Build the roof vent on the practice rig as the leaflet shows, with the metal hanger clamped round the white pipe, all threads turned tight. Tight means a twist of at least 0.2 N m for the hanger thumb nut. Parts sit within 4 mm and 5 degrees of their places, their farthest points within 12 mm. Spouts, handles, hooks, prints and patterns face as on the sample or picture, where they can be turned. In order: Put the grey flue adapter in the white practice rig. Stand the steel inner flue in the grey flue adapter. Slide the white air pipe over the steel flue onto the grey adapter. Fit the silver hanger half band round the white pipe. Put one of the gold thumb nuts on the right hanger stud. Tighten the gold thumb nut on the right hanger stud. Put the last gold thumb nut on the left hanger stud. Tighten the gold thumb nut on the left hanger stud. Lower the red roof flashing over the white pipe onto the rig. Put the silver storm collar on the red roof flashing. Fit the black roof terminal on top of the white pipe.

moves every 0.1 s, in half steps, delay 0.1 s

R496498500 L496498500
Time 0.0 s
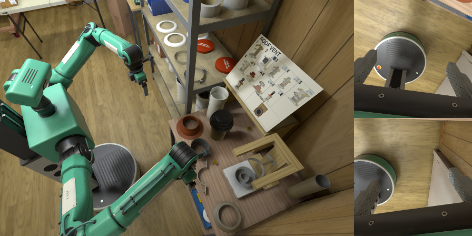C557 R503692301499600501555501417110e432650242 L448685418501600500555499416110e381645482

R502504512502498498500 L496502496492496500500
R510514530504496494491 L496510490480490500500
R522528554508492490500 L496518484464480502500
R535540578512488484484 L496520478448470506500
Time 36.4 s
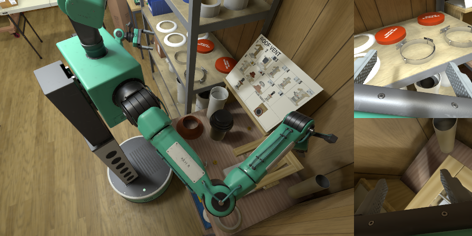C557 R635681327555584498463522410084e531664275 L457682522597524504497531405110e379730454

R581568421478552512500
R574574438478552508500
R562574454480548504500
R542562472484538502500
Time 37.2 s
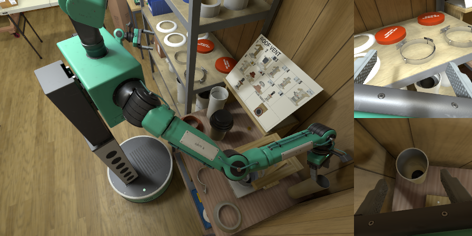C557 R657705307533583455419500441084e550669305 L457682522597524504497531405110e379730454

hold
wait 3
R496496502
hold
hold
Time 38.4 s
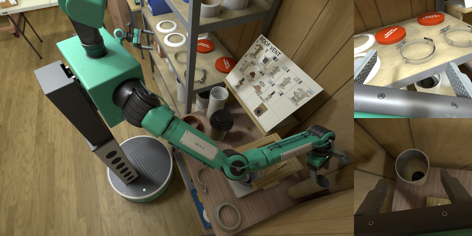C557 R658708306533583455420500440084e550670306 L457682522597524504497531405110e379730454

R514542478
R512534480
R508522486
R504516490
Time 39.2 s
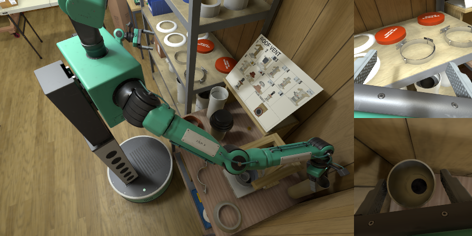C557 R662721299533583455420500441084e552671311 L457682522597524504497531405110e379730454

R496496500500500500460
R498496500500500500460
R498496500500500500490
R496496500500500500490
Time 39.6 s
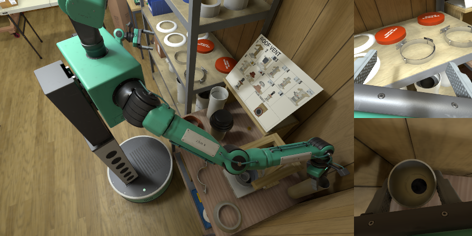C557 R662720299533583455420500440063e552671311 L457682522597524504497531405110e379730454

R496490500500500500490
R496484500
R498476500
R496472500
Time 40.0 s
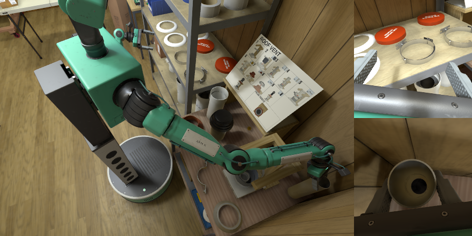C557 R662720299533583455420500440063e552670311 L457682522597524504497531405110e379730454

R496472502
R496476502
hold
R496492500
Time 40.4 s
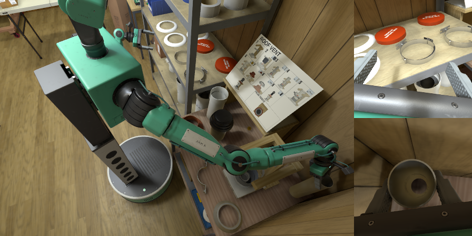C557 R663715299533583455420500440063e552669310 L457682522597524504497531405110e379730454

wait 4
R496494500
hold
hold
hold
R492474504502498498500
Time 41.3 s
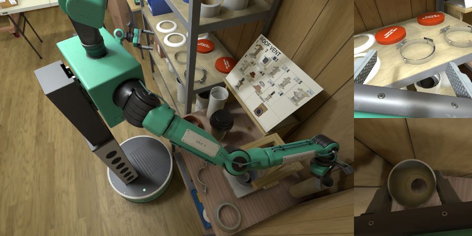C557 R662714299533583455420500440063e552669310 L457682522597524504497531405110e379730454

R486450508508494498500
R480422512514488496500
R476400516518482496500e482476442
R472384518520478496500e484468442
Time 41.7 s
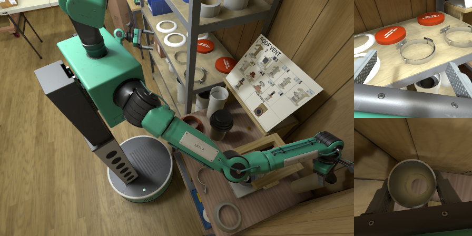C557 R660703301537585464424506436063e550668303 L457682522597524504497531405110e379730454

R470376520520478496500e484464448
R470374524520478494500 L498500502
R472372524520476494500
R470374524520476494500
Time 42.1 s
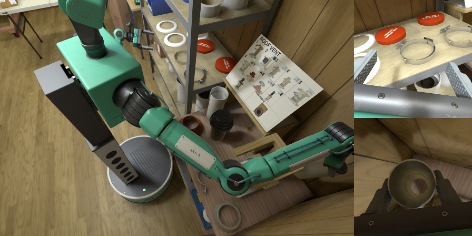C557 R654678306544588483436518426063e546661291 L457682522597524504497531405110e379730455

R466374522520476494500
R458374522518472494500
R446380522514468496500
R426396518508462502500
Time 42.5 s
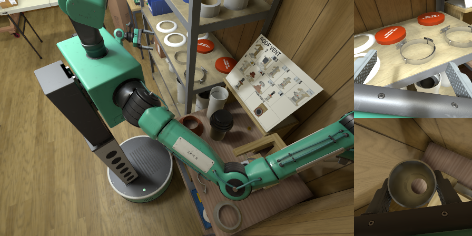C557 R647652311548587504452530417063e545654286 L457682522597524504497531405110e379730455

R410420515502456506500e472456452
R414460511498458506500e456458438
R426494510494464504500
R434516510492468504500
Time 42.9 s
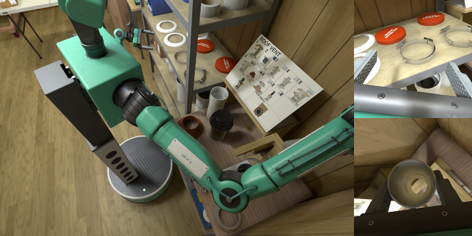C557 R630640313542589517477529407063e539646277 L457682522597523504497531405110e379730454

R436528512490468502500
R428554514486462500500
R416578515482460498500
R410590513482462498500
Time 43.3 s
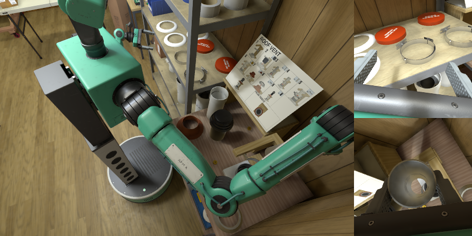C557 R616649316537591519502520402063e534657275 L457682522597524504497531405110e379730455

R408590511482466498500
R412592507484470496500
R420596507488474492500e416594501
R442596506494480482500e396574481
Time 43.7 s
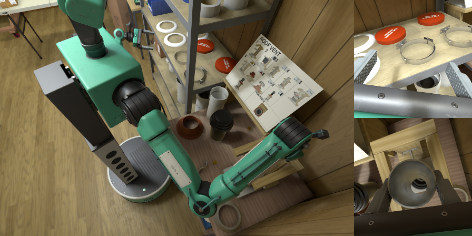C557 R598669318537592516526506404063e522680277 L457682522597524504497531405110e379730455

R466588506498486474500e388548469
R484564508502490476500e412536483
R496538508502494482500
R502518508502498490500
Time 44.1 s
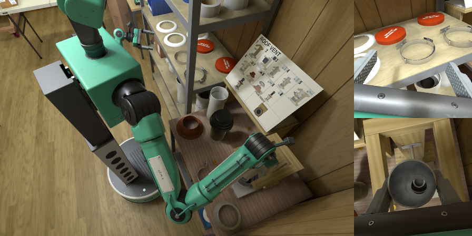C557 R592685320550584520536500407063e501693273 L457682522597523504497531405110e379730455

R500504504
hold
hold
R496508500
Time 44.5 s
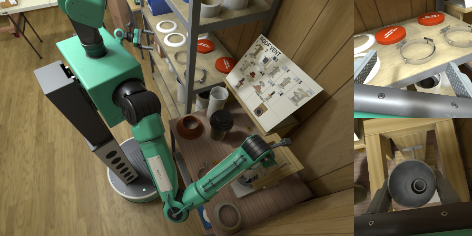C557 R593687320552583520537500407063e497695274 L457682522597524504497531405110e379730454

R498524500
R498534500
R498536500
R496538500
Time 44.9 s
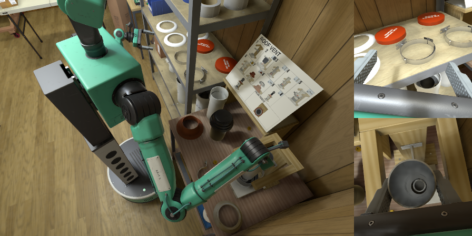C557 R593693320552583520537500407063e495697274 L457682522597524504497531405110e379730454

R496538500
R494538502
R496536500
R496534500
